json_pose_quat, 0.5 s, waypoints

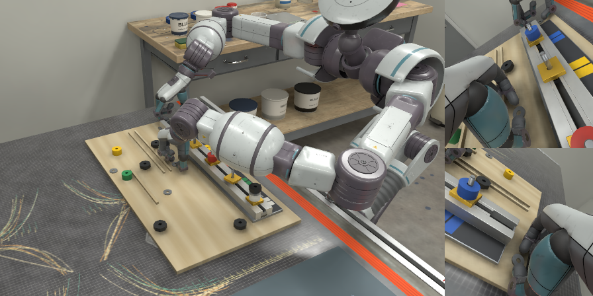R 656 -337 11, 4 -1 -100, 100 -1 4, 11, tips 24 36 133, 26 80 135, 9 54 93. L 777 -71 11, 1 -4 -100, -12 99 -5, 11, tips 25 -36 133, 26 -80 135, 9 -54 93. Base. Camera 1296 1041 806, -45 -73 -52, -85 52 1
{"right": {"position": [0.656, -0.337, 0.011], "rotation": [0.017, 0.711, 0.703, 0.013], "gripper": 0.011, "thumb": [0.024, 0.036, 0.133], "index": [0.026, 0.080, 0.135], "middle": [0.009, 0.054, 0.093]}, "left": {"position": [0.777, -0.071, 0.011], "rotation": [0.002, -0.059, 0.998, -0.023], "gripper": 0.011, "thumb": [0.025, -0.036, 0.133], "index": [0.026, -0.080, 0.135], "middle": [0.009, -0.054, 0.093]}, "base": [0.000, 0.000, 0.000]}

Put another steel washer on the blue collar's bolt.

{"right": {"position": [0.656, -0.337, 0.010], "gripper": 0.002, "thumb": [0.024, 0.040, 0.133], "index": [0.027, 0.070, 0.135]}, "left": {"position": [0.778, -0.071, 0.010], "gripper": 0.002, "thumb": [0.024, -0.041, 0.133], "index": [0.027, -0.072, 0.135], "middle": [0.008, -0.054, 0.093]}}
